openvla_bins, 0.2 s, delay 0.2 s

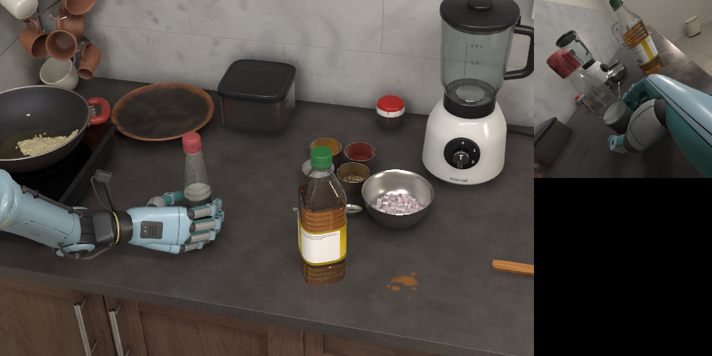R -137 47 1726, 41 -26 87, 90 23 -36, 65, tips 18 14 148, 25 97 149, 5 96 149, -14 96 145, -33 97 130. Camera 2005, -4 -79 -61

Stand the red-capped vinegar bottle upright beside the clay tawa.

128 128 128 128 128 128 73 128 132 128 128 122 128 128 133 128 128 123 128 128 123 128
